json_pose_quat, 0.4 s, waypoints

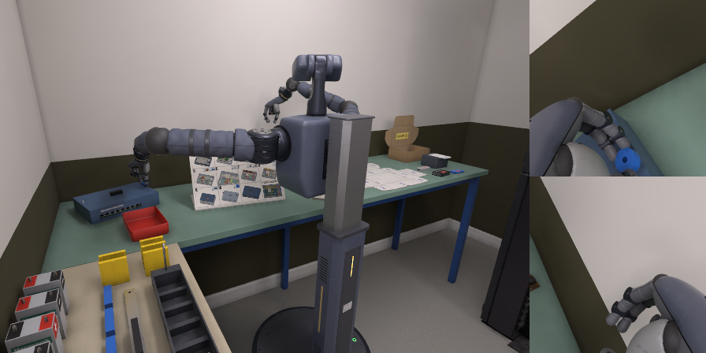R 599 -184 329, 5 1 -100, 87 48 5, 24, tips 15 27 124, 24 66 125, 7 66 125, -10 40 66, -21 39 59. L 646 493 90, -1 -1 -100, -100 -9 1, 18, tips 16 -30 125, 24 -65 126, 6 -61 125, -10 -43 55, -22 -42 51. Base. Camera -766 771 547, 79 -53 -31, -55 -83 1
{"right": {"position": [0.599, -0.184, 0.329], "rotation": [0.016, 0.508, 0.861, 0.017], "gripper": 0.024, "thumb": [0.015, 0.027, 0.124], "index": [0.024, 0.066, 0.125], "middle": [0.007, 0.066, 0.125], "ring": [-0.010, 0.040, 0.066], "little": [-0.021, 0.039, 0.059]}, "left": {"position": [0.646, 0.493, 0.090], "rotation": [0.007, 0.737, -0.676, 0.001], "gripper": 0.018, "thumb": [0.016, -0.030, 0.125], "index": [0.024, -0.065, 0.126], "middle": [0.006, -0.061, 0.125], "ring": [-0.010, -0.043, 0.055], "little": [-0.022, -0.042, 0.051]}, "base": [0.000, 0.000, 0.000]}

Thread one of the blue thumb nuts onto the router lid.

{"right": {"position": [0.597, -0.185, 0.330], "rotation": [0.017, 0.508, 0.861, 0.018], "index": [0.023, 0.065, 0.125]}, "left": {"position": [0.645, 0.491, 0.103], "rotation": [0.004, 0.737, -0.676, 0.004], "gripper": 0.002, "thumb": [0.016, -0.045, 0.120], "index": [0.023, -0.054, 0.122], "middle": [0.006, -0.055, 0.122], "ring": [-0.010, -0.044, 0.055]}}
